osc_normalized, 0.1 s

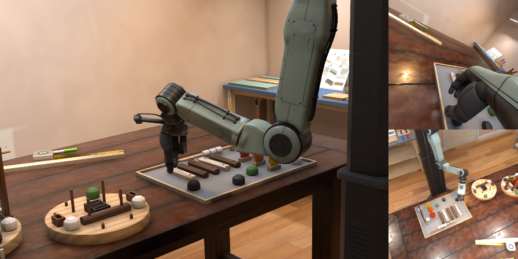R 564 32 1000, 2 0 -100, 70 -72 1, 31, tips 19 31 149, 31 81 149, 8 82 149, -14 49 80. Base. Camera -618 1059 1504, 70 -67 -25, -70 -71 -5

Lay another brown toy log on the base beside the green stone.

[0.034, -0.140, -0.011, -0.005, 0.007, -0.105, 0.46, 0.000, 0.000, 0.000, 0.000, 0.000, 0.000, 0.000, 0.000, 0.000, 0.000, 0.000, 0.000, 0.000, 0.000, 0.000]
